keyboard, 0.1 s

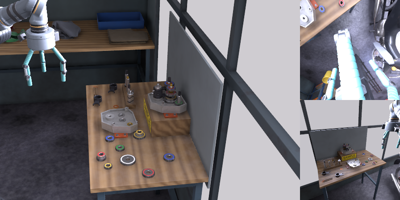R -390 678 1343, 0 100 0, 33 0 -95, 128. Base. Camera 1020, 1 49 87, 100 -2 0

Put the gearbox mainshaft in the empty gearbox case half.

B 20 -3 -1.0
